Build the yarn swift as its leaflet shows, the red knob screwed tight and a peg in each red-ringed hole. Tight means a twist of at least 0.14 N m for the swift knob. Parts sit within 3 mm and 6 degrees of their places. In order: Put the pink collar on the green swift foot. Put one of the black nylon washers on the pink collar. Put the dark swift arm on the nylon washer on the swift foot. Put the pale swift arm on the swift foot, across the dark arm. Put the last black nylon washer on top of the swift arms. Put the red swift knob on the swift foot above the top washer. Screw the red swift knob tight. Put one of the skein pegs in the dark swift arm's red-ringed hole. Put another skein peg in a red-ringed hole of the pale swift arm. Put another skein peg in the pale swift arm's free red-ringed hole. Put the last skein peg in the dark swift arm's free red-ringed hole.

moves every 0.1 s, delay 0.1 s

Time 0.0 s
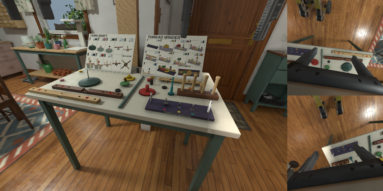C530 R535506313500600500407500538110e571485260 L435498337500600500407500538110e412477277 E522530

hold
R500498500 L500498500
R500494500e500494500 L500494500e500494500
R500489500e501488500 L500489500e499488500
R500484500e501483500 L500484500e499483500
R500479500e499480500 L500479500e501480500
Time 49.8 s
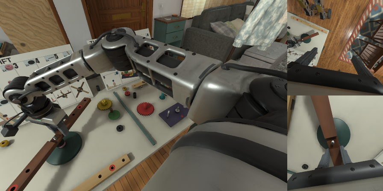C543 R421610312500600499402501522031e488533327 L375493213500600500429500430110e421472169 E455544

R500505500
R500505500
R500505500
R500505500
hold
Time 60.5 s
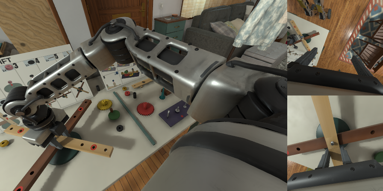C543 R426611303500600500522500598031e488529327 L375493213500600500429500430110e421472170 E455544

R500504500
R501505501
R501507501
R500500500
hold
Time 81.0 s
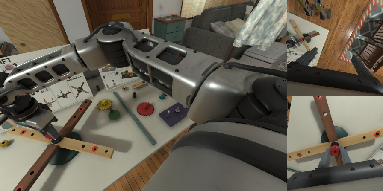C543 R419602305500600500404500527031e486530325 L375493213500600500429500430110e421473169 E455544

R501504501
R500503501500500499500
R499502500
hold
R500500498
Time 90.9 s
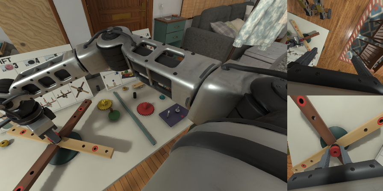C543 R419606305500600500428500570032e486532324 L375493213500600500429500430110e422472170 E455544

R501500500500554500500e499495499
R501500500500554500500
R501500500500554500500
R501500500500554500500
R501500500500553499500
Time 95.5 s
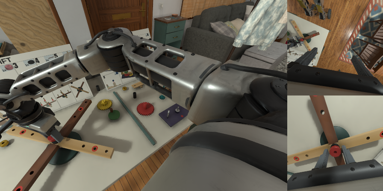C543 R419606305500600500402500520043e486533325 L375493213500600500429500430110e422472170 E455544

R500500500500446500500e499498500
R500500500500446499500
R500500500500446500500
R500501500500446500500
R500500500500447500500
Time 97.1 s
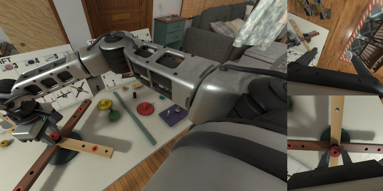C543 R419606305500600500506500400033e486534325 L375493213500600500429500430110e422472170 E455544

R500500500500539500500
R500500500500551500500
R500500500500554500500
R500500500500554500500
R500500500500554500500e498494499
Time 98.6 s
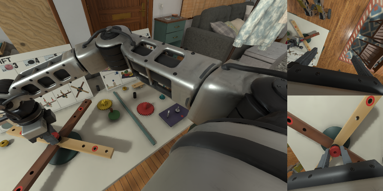C543 R419606305500600500452500588033e485531324 L375493213500600500429500430110e422472170 E455544

R501500500500554500500e499495499
R501500500500554500500
R501500500500553500500
R501500500500553500500
R501500500500554500500
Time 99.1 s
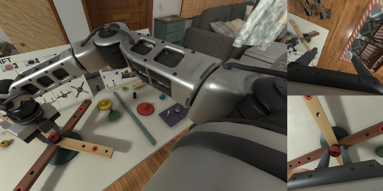C543 R419606305500600500549500587033e485530324 L375493213500600500429500430110e422472170 E455544

R501500499500554500500
R501500499500554500500e499492498
R501500499500554500500
R501500499500554500500
R501500499500553500500
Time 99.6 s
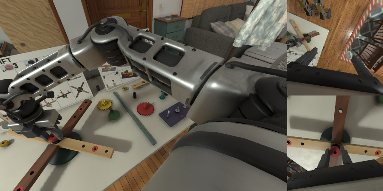C543 R419607305500600500600500494033e484526323 L375493213500600500429500430110e422472170 E455544

R500500499500553500500
R500500499500552500500
R500500500500536500500
R500500500500515500500
hold
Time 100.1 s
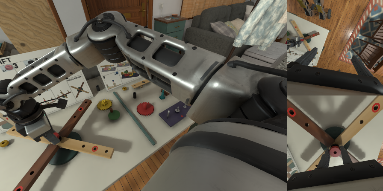C543 R419607305500600500566500425033e484525322 L375493213500600500429500430110e422472170 E455544

hold
R500500500500500500514
R500500500500500500510
hold
hold
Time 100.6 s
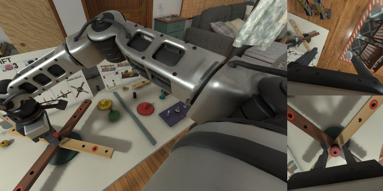C543 R419607305500600500563500423043e484525322 L375493213500600500429500430110e422472170 E455544

R500500500500498500500
R500500500500482500500
R500500500500461500500
R500500500500449500500
R500500500500446500500
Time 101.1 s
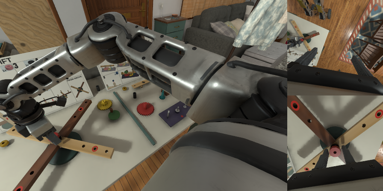C543 R419607305500600500583500444043e484526322 L375493213500600500429500430110e422472170 E455544

R500500500500446500500
R500501500500446500500
R500500500500446501500
R500500500500447501500
R500500500500447500500
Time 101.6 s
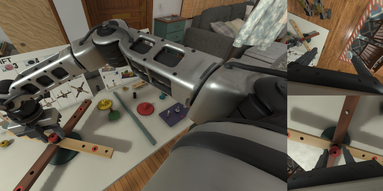C543 R419607305500600500587501549043e485529324 L375493213500600500429500430110e422472170 E455544

R500500500500446500500
R500500500500446500500
R500500500500446500500
R500500500500446500500
R500500500500446500500e501499500
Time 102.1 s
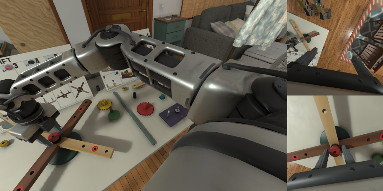C543 R419607305500600500514500599043e485531324 L375493213500600500429500430110e422472170 E455544

R500500500500447500500
R500500499500447500500
R500500500500446500500
R500500500500446500500
R500500500500446500500
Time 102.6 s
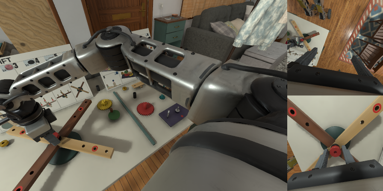C543 R419606305500600500424500565043e485532324 L375492213500600500429500430110e422472170 E455544

R500500500500446500500
R500500500500446500500
R500500500500447500500
R500500500500447500500
R500500500500446500500
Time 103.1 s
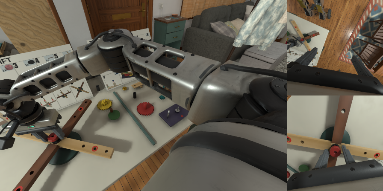C543 R419606305500600500408500461043e486534325 L375493213500600500429500430110e422472170 E455544

R500500500500446500500
R500500501500446500500
R500501501500446500500
R500500500500448500500
R500500500500465500500
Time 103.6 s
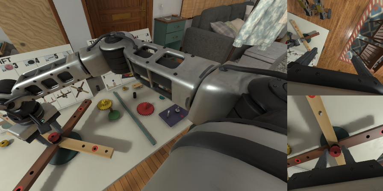C543 R419606305500600500475500403043e486535325 L375493213500600500429500430110e422472170 E455544

R500500500500486500500
hold
hold
R500500500500500500460
R500500500500500500460
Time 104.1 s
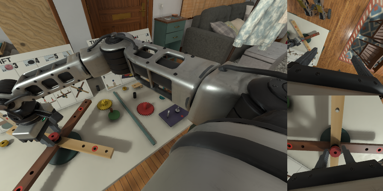C543 R419606305500600500506500400043e487535325 L375493213500600500429500430110e422472170 E455544

R500500500500500500490
R500500500500500500490
R500500500500502500490e498497499
R500500500500518500500e499494499
R500500500500539500500
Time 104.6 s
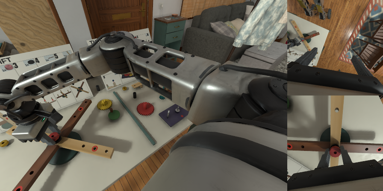C543 R419606305500600500502500400033e486535325 L375492213500600500429500430110e422472170 E455544

R500500500500551500500
R500500500500554500500
R500500500500554500500
R500500500500554500500
R500500501500554500500
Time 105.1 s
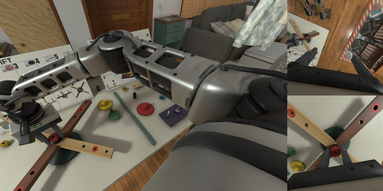C543 R419607305500600500420500440033e486534325 L375493213500600500429500430110e422472170 E455544

R500500501500554500500
R500500501500554500500
R501500501500554500500
R501500501500553500500
R501500501500553500500e499496500
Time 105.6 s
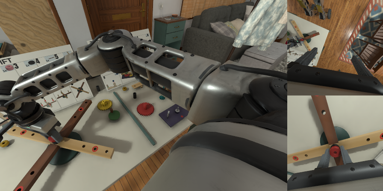C543 R419607305500600500407500536033e486533325 L375493213500600500429500430110e422472170 E455544

R501500501500554500500
R501500501500554500500
R501500500500554500500
R501500500500554500500
R501500500500554500500e500494499
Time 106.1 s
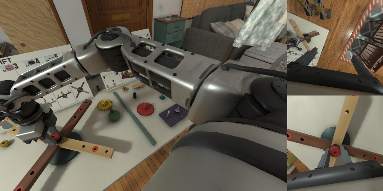C543 R419607305500600500491500600033e485532324 L375493213500600500429500430110e422472170 E455544

R502500500500554500500
R502500500500554500500
R501500500500554500500
R501500499500553500500
R501500499500553500500
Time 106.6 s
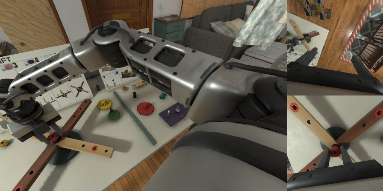C543 R419606305500600500579500561033e485529324 L375492213500600500429500430110e422472170 E455544

R501500499500554500500
R501500499500554500500
R501500499500554500500
R501500499500554500500e499493498
R500500499500553500500
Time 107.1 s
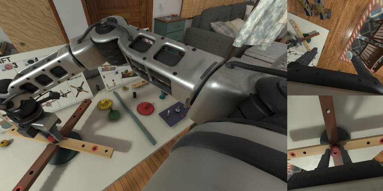C543 R419606305500600500594500465033e484526323 L375492213500600500429500430110e422472170 E455544

R500500499500552500500
R500500499500536500500
R500500499500514500500
hold
hold
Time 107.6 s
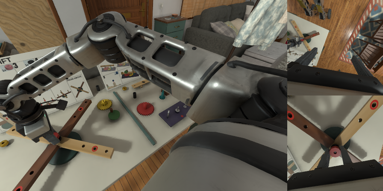C543 R419607305500600500564500423033e484525322 L375493213500600500429500430110e422472170 E455544

R500500499500500500514
R500500499500500500510
hold
hold
R500500501500492500500
R500500501500472500500
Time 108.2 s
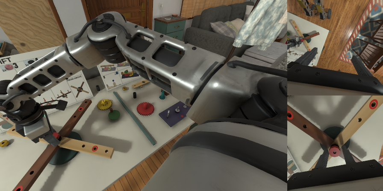C543 R419607305500600500564500423043e484525322 L375493213500600500429500430110e422472170 E455544

R500500501500456500500
R500500500500450500500
R500500500500449500500
R500501500500448500500
R500500500500448500500
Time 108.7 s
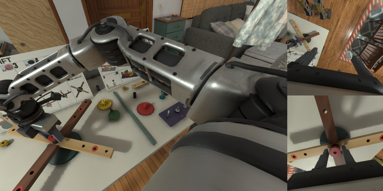C543 R419607305500600500599500487043e484527323 L375493213500600500429500430110e422472170 E455544

R500500500500449500500
R500500500500449500500
R500500500500448500500
R500500500500448500500
R500500500500449500500e500500500
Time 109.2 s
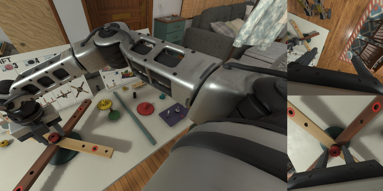C543 R419607305500600500559500581043e485530324 L375493213500600500429500430110e422472170 E455544

R500500500500449500500
R500500500500449500500
R500500500500449500500
R500500500499448500500
R500500500499448500500
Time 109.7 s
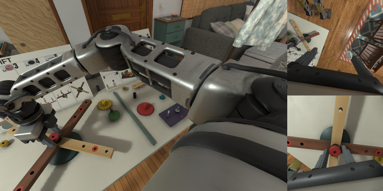C543 R419607305500600500477500597043e485531324 L375493213500600500429500430110e422472170 E455544

R500500500500449500500
R500500500500449500500
R500500500500449500500
R500500500500449500500
R500500500500448500500
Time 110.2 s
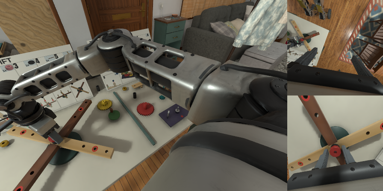C543 R419607305500600500407500536043e486533325 L375493213500600500429500430110e422472170 E455544

R500500500500448500500
R500500500500449500500
R500500500500449500500
R500500500500448500500
R500500500500456500500
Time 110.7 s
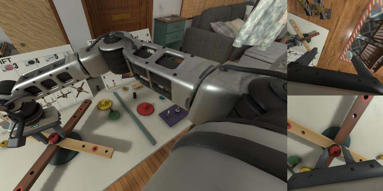C543 R419607305500600500423500436043e486535325 L375493213500600500429500430110e422472170 E455544

R500500500500477500500
R500500500500493500500
hold
hold
R500500500500501500460
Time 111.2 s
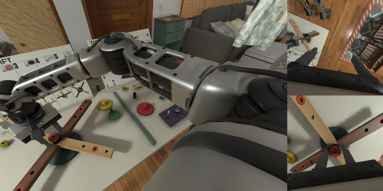C543 R419607305500600500447500415043e486535325 L375493213500600500429500430110e422472170 E455544

R500500500500501500460
R500500500500500500469
hold
R500500500500502500500
R500500500500518500500e498497499
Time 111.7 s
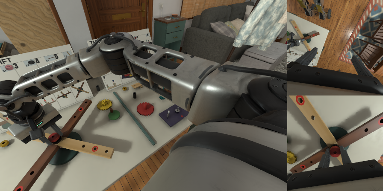C543 R419607305500600500446500416031e486535325 L375493213500600500429500430110e422472170 E455544

R500500500500539500500
R500501500500550500500
R500501501500552500500
R500501501500553500500
R500501501500553500500
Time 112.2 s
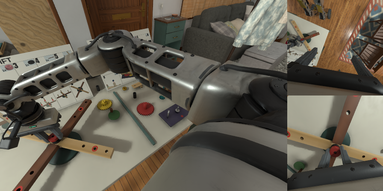C543 R419607305500600500401500487031e486534325 L375493213500600500429500430110e422472170 E455544

R501501501500553500500
R501501501500553500500e499496500
R501501501500553500500
R501501500500553500500
R501501500500553500500
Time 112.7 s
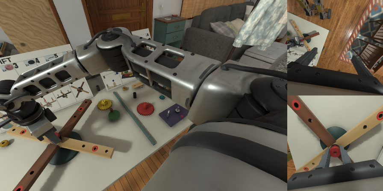C543 R419607305500600500428500569031e486532325 L375493213500600500429500430110e422472170 E455544

R501501500500553500500
R501501500500553500500
R501501500500553500500
R501501500500553500500e500493499
R501501500500553500500
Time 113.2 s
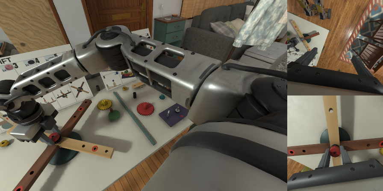C543 R419607305500600500519500598031e485531324 L375493213500600500429500430110e422472170 E455544

R501501500500553500500
R501501500500553500500
R501501499500553500500
R501501499500553500500
R501501499500547500500
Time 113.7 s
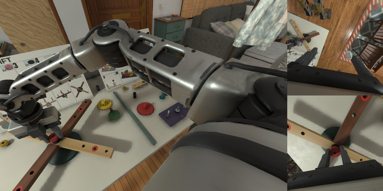C543 R419607305500600500596500528031e485528323 L375492213500600500429500430110e422472170 E455544

R501501499500541500500
R501501499500535500500
R501501499500531500500
R500501499500527500500
R500501499500524500500
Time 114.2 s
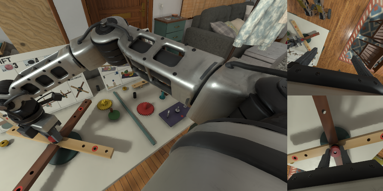C543 R419607305500600500594500467031e484527323 L375492213500600500429500430110e422472170 E455544

R500501500500522500500
R501500501500519500500
R501500500500512500500
hold
hold
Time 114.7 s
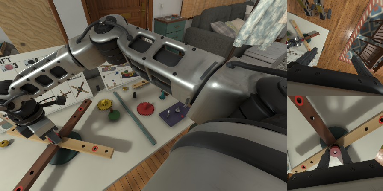C543 R419607305499600501583501444033e484526323 L375492213500600500429500430110e422472170 E455544

R500500500499502500514
R500500500499502500513
R500500500500501500500
hold
hold
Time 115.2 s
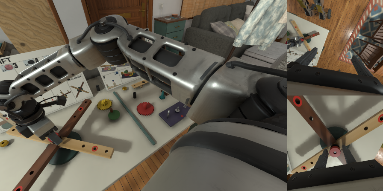C543 R419607305500600500582500443046e484526323 L375492213500600500429500430110e422472170 E455544

R500500500
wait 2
R500490500
R502480501
R510473507500499499500
R521473515500498499496
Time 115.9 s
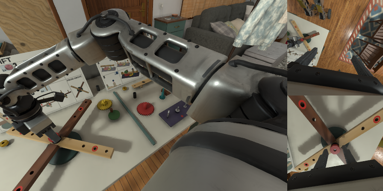C543 R421600306500600500583500444046e487522325 L375493213500600500429500430110e422472170 E455544

R532479524500497500500
R541488530500497500496e540483526
R545493533499496500500
R545495532499495500497
R545497533500495499500
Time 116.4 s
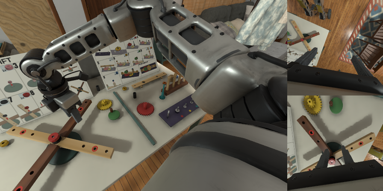C543 R442593321499600500586501450036e509514338 L375493213500600500429500430110e422472170 E455544

R545497533500495499500
R545497533500495499500
R545497533500494499500
R545497533500494500500e548500505
R545497532500494500500
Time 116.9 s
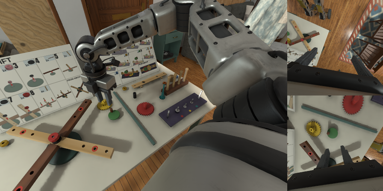C543 R467591339500600500591500459036e536514344 L375493213500600500429500430110e422472170 E455544

R545497532501494499500
R545497533501494499500
R545497533500494500500
R545497533500494500500
R544496533500494499500
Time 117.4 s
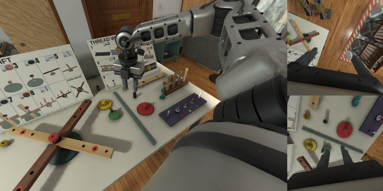C543 R492589357499600500595501470036e561519341 L375493213500600500429500430110e422472170 E455544

R544496533500494499500
R545497533500494500500
R545497533500495500500
R545497533501495499500
R545497532501495499500
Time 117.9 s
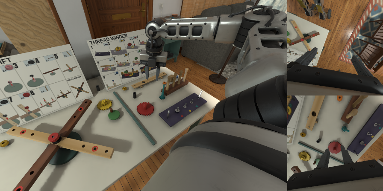C543 R514588373499600500598500479036e574525336 L375493213500600500429500430110e422472170 E455544

R544498532500496500500
R542501531500496500500
R534507525500497499500
R524511518501498499500
R512512509
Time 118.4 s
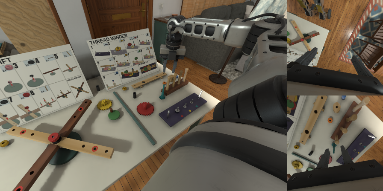C543 R536590389500600500599500486036e581529332 L375493213500600500429500430110e422472170 E455544

R504511503
R500508501
R499505500
hold
R500501500
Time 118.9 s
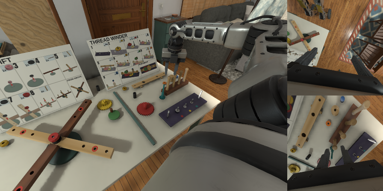C543 R537593390500600500599500486036e581529332 L375493213500600500429500430110e422472170 E455544

hold
hold
R499507499
R499515499
R499521499
R499524500
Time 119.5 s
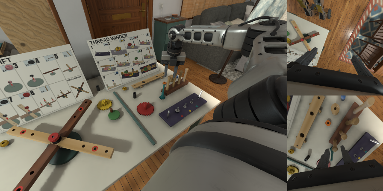C543 R537599389500600500599500486036e580530333 L375493213500600500429500430110e422472170 E455544

R499521500
R500516500
R500508500
R500503500
hold
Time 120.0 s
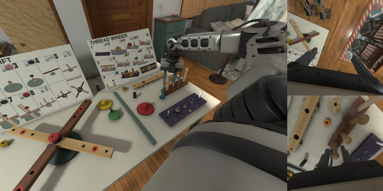C543 R537606389500600500599500486036e578531334 L375493213500600500429500430110e422472170 E455544

R500500500499500500500
R500499500499500500464
hold
hold
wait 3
R500491500501500500500
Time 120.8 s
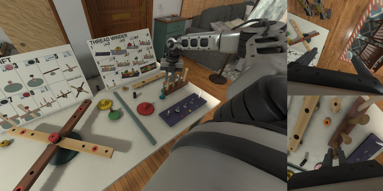C543 R537606389500600499599500486017e578531334 L375493213500600500429500430110e422472170 E455544

R500479500
R500466500500498501500
R499456499500496500500
R495451496500494500500
R489451490500492500500
